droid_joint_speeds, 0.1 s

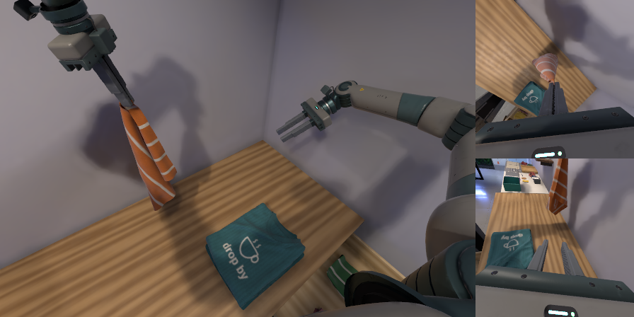R joints 83 66 -95 79 -34 68 -91, 629 -370 1210, 10 82 -57, 100 -9 4, 35. L joints 118 29 -97 90 110 -86 130, 651 108 1423, 16 -12 -98, 92 -35 19, 2. Torso joints 933. Base. Head -18 45. Camera 134 -27 1661, 67 -22 -71, -31 -95 0

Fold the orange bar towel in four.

[0.00, 0.01, 0.00, 0.01, 0.00, 0.00, 0.01, 0.73, 0.00, 0.00, 0.00, 0.01, 0.00, 0.00, 0.01, 1.00, -0.001, 0.000, 0.000, 0.00, 0.00, 0.00]
